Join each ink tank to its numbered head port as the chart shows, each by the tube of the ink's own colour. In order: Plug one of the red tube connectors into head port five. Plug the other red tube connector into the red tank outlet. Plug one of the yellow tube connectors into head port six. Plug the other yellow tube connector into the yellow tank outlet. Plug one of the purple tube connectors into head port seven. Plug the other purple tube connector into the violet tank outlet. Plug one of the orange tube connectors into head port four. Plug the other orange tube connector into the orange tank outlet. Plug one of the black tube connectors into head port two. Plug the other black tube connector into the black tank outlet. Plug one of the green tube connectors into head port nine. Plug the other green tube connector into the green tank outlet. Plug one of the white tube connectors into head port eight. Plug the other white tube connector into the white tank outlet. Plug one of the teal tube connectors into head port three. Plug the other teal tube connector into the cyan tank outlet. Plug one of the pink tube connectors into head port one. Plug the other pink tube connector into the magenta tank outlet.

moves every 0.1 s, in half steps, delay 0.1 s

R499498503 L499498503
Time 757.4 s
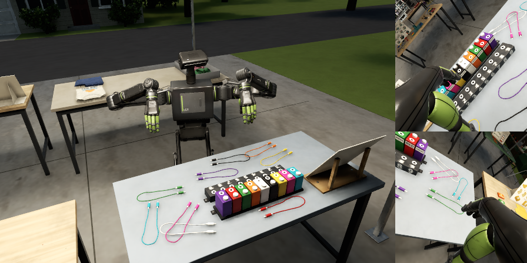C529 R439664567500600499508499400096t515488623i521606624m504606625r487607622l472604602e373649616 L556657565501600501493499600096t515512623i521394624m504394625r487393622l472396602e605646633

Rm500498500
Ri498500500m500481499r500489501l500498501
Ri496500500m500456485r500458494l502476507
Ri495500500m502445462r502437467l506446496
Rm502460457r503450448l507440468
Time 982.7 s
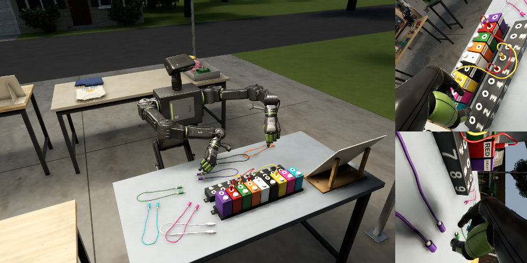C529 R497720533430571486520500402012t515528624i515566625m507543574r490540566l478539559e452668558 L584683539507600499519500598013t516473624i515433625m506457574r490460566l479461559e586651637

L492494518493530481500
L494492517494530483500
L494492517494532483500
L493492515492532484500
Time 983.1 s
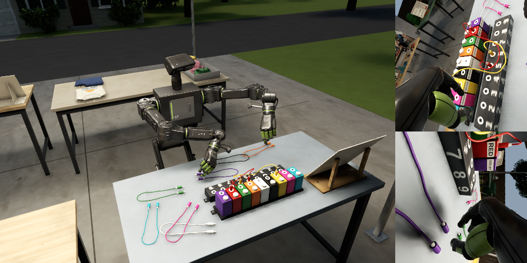C529 R497721533430571486520500402012t515528624i515566625m507543574r490540566l478539559e452669558 L583682542520598491542500591013t516473624i515433625m506457574r490460566l479461559e588651641

L491492516490530485500
L494492517490530485500
L494492517488530485500
L494492517486530486500
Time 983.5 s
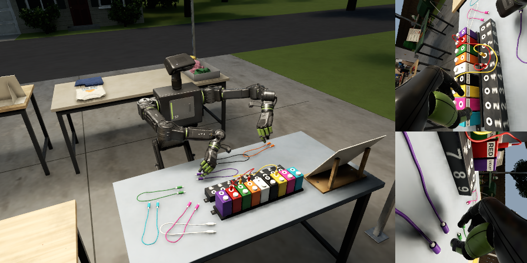C529 R497721533431571486520500402012t515528624i515566625m507543574r490540566l478539559e452669558 L583680545528594479562500579013t516473624i515433625m506457574r490460566l479461559e590653645

L494492517487530488500
L494492517487532488500e507506523
L496492519487532488500
L496492519485530489500
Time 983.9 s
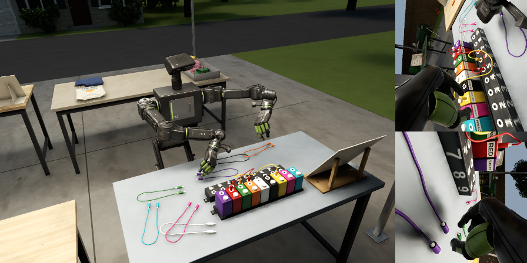C529 R497721533431571486520500402012t515528624i515566625m507543574r490540566l478539559e452669558 L582679548529588462579500562013t516473624i515433625m506457574r490460566l479461559e591655651

L496492519484530491500
L496494519484530491500
L496494517484532491500
L497494516483532494500
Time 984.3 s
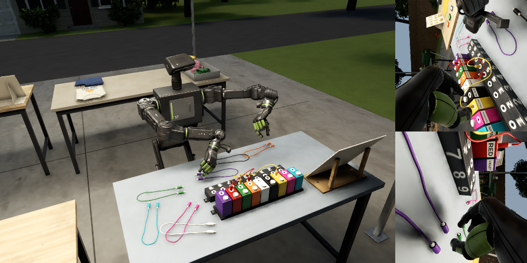C529 R497721533431571486520500402012t515528624i515566625m507543574r490540566l478539559e452669558 L582678551525580445591500542013t516473624i515433625m506457574r490460566l479461559e593659656

L497492516483530494500
L497494516485526495500
L497494510490516497500
hold
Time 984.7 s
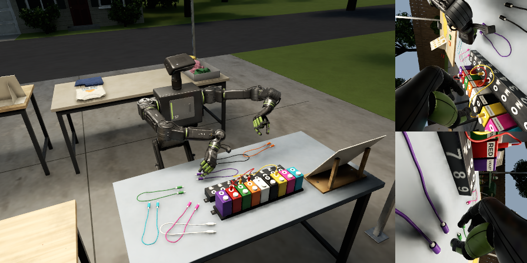C529 R497721533431571486520500402012t515528624i515566625m507543574r490540566l478539559e452669558 L581676554515571431598500521013t516473624i515433625m506457574r490460566l479461559e594662660

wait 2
L496498501
hold
L496500501
hold
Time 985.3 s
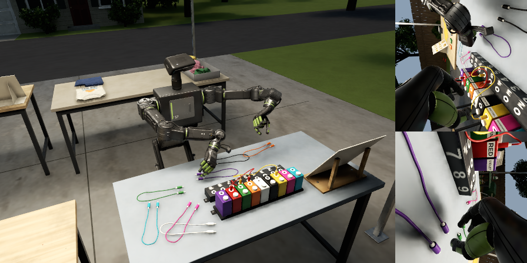C529 R497721533431571486520500402012t515528624i515566625m507543574r490540566l478539559e452669558 L581676554513570430598500518013t516473624i515433625m506457574r490460566l479461559e594662660

L496498501
hold
hold
R499508498498502507500
R501518497497502514500
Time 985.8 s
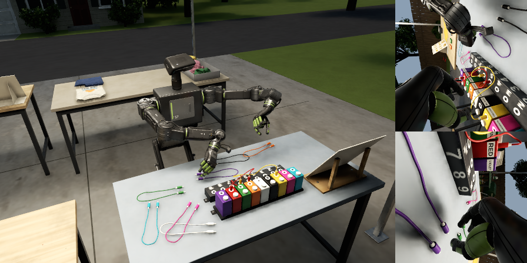C529 R497721532430570486520500402012t515528624i515566625m507543574r490540566l478539559e452669558 L581676554513570430598500518013t516473624i515433625m506457574r490460566l479461559e594662660

R503524497497500514500e529528519
R501526497497500510500e516536515
R498524501e508530510
R496520501e502522506
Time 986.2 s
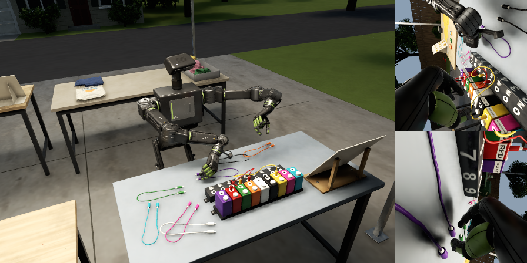C529 R498727532424563486519500402012t515528624i515566625m507543574r490540566l478539559e456675561 L581677554513570430598500519013t516473624i515433625m506457574r490460566l479461559e594662660

R498510501
R498502501
hold
hold
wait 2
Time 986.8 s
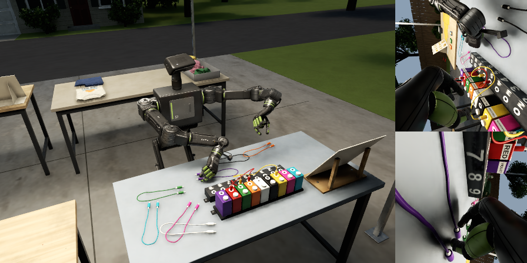C529 R498729532424563485519500402012t515528624i515566625m507543574r490540566l478539559e456678562 L581676554513570430598500518013t516473624i515433625m506457574r490460566l479461559e594662660

hold
R496498500t500499500
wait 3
Rt500504500i500495500
hold
Rt500504500i500495500
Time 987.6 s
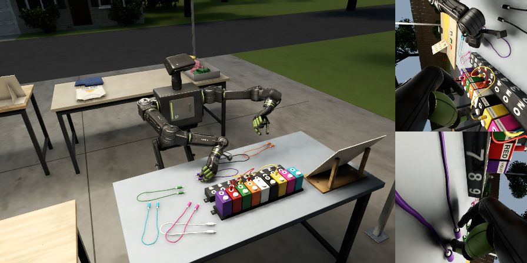C529 R498729531424563485519500402012t515527624i515565625m507543574r490540566l478539559e456678562 L581676554513570430598500518013t516473624i515433625m506457574r490460566l479461559e594662660

Rt500504500i501495500
Ri501495500
Rt500504500i501495500
Rt500504500i501494500
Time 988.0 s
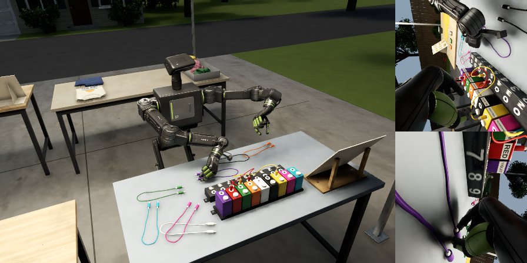C529 R498729531424563485519500402004t515533624i516559626m507543574r490540566l478539559e456678562 L581676554513570430598500518013t516473624i515433625m506457574r490460566l479461559e594662660

Rt500502500i500496499
Rt501508497i501491496m500500499r500500498l501501499
Rt501513495i502486494m500500497r500500497l501501497
Rt501508497i501492497
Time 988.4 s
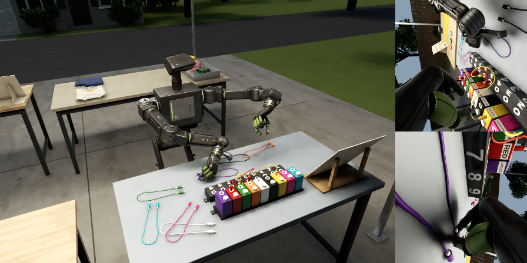C529 R498729531424563485519500402002t515533625i516557626m507543574r490540566l478539559e456678562 L581676554513570430598500518013t516473624i515433625m506457574r490460566l479461559e594662660

Rt501506498i501494498m500500497r500500497l501501497
Rm500500497r500500497
Rm500500497l500500498
Rm500500497r500500497l500500498
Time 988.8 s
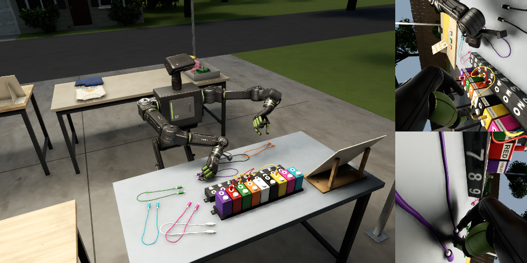C529 R498729531424563485519500402001t515533624i516557625m507543569r490540561l479540555e456678562 L581676554513570430598500518013t516473624i515433625m506457574r490460566l479461559e594662660

hold
Rm500500497r500501498l500501498
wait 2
R496478501m500501499r500501499e504482499 L504500483
R498456501e500460496 L514506463
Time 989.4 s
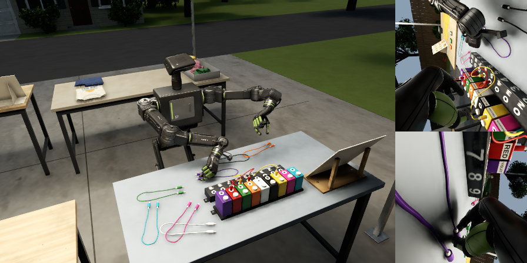C529 R498729531424563485519500402002t515533624i516557625m507544565r490541558l478541552e456678562 L581676554513570430598500518013t516473624i515433625m506457574r490460566l479461559e594662660

R503446497502504493500e498458494 L519510444
R507450497504506483500e493468492 L523512436
R511460496505508473500e488474490 L520508441
R513476495505510468500 L515506456
